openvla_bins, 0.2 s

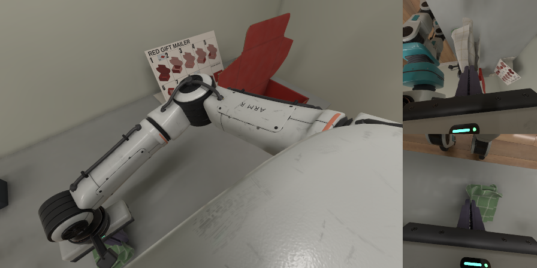R -228 301 464, -2 65 76, -78 46 -42, 3. L -436 164 138, 55 11 83, -63 -60 50, 2. Base. Head -36 50. Camera 581, 0 -64 -77

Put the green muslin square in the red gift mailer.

126 123 121 128 130 129 0 128 128 128 128 128 128 0 128 128 128 128 128
